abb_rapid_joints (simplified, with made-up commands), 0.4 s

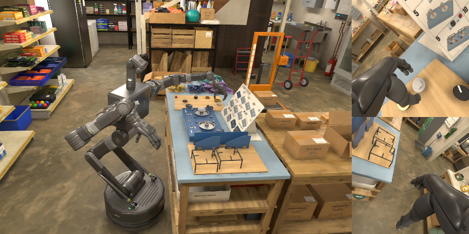R joints 122 86 -77 112 -84 90 -162, 391 -400 243, 0 0 -100, 99 17 0, 96, tips 15 -12 123, 21 106 124, 4 106 125, -13 107 122, -28 104 102. L joints 71 82 -53 67 83 -64 -2, 483 663 73, 0 -1 -100, -96 -26 0, 59, tips 15 -10 124, 24 -84 125, 6 -84 125, -10 -40 66, -21 -39 59. Torso joints 236. Base. Camera 919 -1264 962, -35 80 -49, 91 42 3
T_ROB_R: MoveAbsJ [122.1,85.5,-77.2,111.5,-84.3,90.4,-161.6], v10, fine, tool0;
T_ROB_R: g_MoveTo 96.0;
T_ROB_R: Set_thumb [15.0,-12.0,123.1];
T_ROB_R: Set_index [21.1,105.6,124.2];
T_ROB_R: Set_middle [4.0,106.3,125.3];
T_ROB_R: Set_ring [-12.5,106.7,121.6];
T_ROB_R: Set_little [-28.1,104.4,102.2];
T_ROB_L: MoveAbsJ [70.8,81.7,-52.8,66.7,83.1,-63.6,-1.8], v10, fine, tool0;
T_ROB_L: g_MoveTo 59.0;
T_ROB_L: Set_thumb [15.0,-9.6,124.4];
T_ROB_L: Set_index [23.8,-83.5,125.3];
T_ROB_L: Set_middle [6.3,-83.8,125.3];
T_ROB_L: Set_ring [-9.6,-40.3,65.9];
T_ROB_L: Set_little [-21.0,-38.9,59.4];
Set_torso [236.5];
Set_base [0.0,0.0,0.0];

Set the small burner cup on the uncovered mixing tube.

T_ROB_L: MoveAbsJ [69.9,81.4,-53.1,65.9,83.0,-62.2,-2.1], v30, fine, tool0;
T_ROB_L: g_MoveTo 58.9;
T_ROB_L: Set_thumb [15.5,-9.2,124.4];
T_ROB_L: Set_index [23.8,-83.6,125.3];
T_ROB_L: Set_middle [6.3,-83.6,125.2];
T_ROB_L: Set_ring [-9.6,-40.4,65.6];
T_ROB_L: Set_little [-21.6,-38.8,59.5];
Set_base [0.0,-0.1,0.0];
